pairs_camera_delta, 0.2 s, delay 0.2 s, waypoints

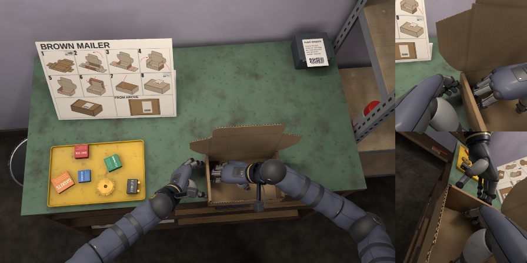R 108 174 1271, 0 35 94, -97 -22 8, 96, tips 15 -13 123, 22 109 123, 3 111 125, -13 107 121, -27 103 103. L 16 157 1243, 63 25 74, 10 91 -40, 88, tips 15 5 124, 21 -99 125, 4 -97 125, -12 -98 122, -28 -98 106. Base. Camera 1266, 0 -36 -93

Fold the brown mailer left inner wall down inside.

R: position x=-4 y=-31 z=+11 rotation rx=-0.2 ry=-0.1 rz=-0.7 thumb thumb_x=+0 thumb_y=+0 thumb_z=+0 index index_x=+2 index_y=+8 index_z=-4 middle middle_x=+2 middle_y=+7 middle_z=-2 ring ring_x=+0 ring_y=+0 ring_z=+1 little little_x=+0 little_y=+2 little_z=-1 | L: position x=+12 y=-31 z=+11 rotation rx=-0.1 ry=+0.5 rz=+0.3 grip=-15 thumb thumb_x=+9 thumb_y=-3 thumb_z=+1 index index_x=+4 index_y=+2 index_z=+1 middle middle_x=+0 middle_y=+0 middle_z=+0 ring ring_x=+0 ring_y=+0 ring_z=+0 little little_x=+0 little_y=+0 little_z=+0 | base forward=+0 left=+0 turn_left=+0.0
